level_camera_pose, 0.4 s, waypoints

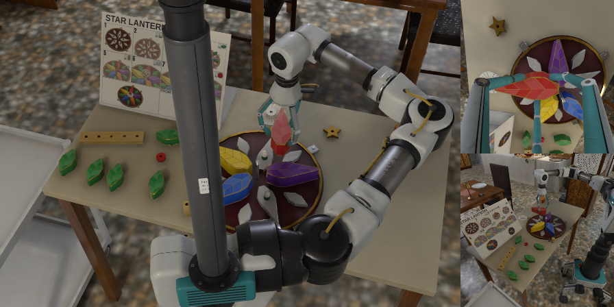R 104 1174 1013, 0 100 0, -60 0 -80, 63, tips 0 -37 199, 32 19 199, -35 20 199. Base. Camera 1304, -3 78 63, 100 4 0
R526794503500600500440500420063t500500500i500500500m500500500 B500500500

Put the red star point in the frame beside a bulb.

R514801503500600501425500434049t500502500i496500499m506497499
